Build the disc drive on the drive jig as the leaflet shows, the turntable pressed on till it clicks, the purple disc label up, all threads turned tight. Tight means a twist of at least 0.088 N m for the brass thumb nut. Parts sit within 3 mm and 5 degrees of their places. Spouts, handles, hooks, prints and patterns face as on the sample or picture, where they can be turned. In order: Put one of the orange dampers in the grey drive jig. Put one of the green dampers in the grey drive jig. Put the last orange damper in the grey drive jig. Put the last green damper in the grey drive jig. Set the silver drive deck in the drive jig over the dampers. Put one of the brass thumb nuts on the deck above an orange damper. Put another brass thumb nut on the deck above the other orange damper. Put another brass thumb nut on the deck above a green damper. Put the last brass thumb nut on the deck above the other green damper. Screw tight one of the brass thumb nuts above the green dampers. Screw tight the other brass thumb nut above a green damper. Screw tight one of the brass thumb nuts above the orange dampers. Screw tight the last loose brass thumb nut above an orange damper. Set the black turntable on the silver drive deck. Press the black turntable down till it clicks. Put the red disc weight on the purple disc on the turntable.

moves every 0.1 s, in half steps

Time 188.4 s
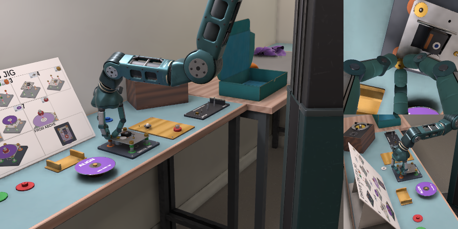C519 R443626565500600500566500425012t500485653i511506653m487507653e516565527

R500502500500608500500t500505498i497498498m505497497
R497502501501616498500t500509497i495497497m508495496
R497500501501618498500t500508497i495497497
R502502501499618497500i493496496
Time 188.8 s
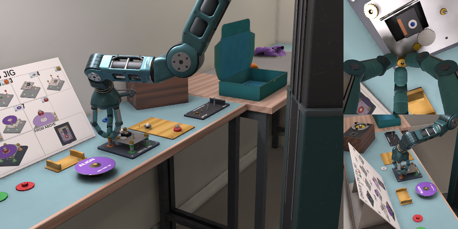C519 R442626565500600500484500401009t500487652i512507653m490506652e504560528

R507502499498620499500
R504502500500618500500t500505498
R503502499498618499500
R502502501499618497500t500504498i493497497m506496497
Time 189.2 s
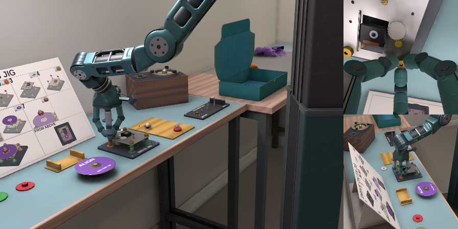C519 R442626565499600500416499445009t500488652i512507652m489506652e490551534

R502502501499618497500i493497497
R502502501500618500500
R502502501500618500500
R502500501498618499500
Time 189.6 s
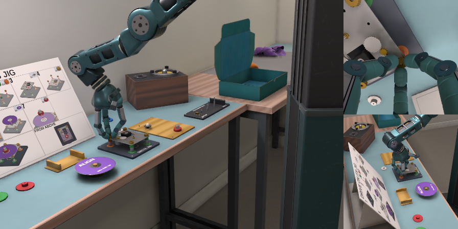C519 R442626565500600501403500525009t500487652i512507653m490506652e479538544

R502500501498618499500i492497496m507496496
R502502501500618500500i492497496
R500502500500618500500i492497496
R502502501499618502500i493498497
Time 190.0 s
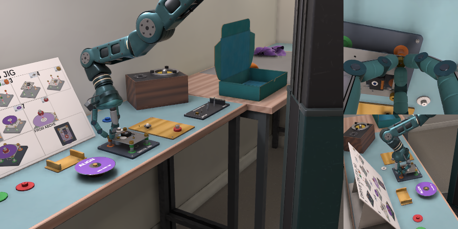C519 R442626565501600500453500588008t500487652i512507652m491505651e484540549

R502502501499616502500i493498497
R502502501501616503500i493498497
R500502500502618501500i493498497
R500502500502618501500i493498497
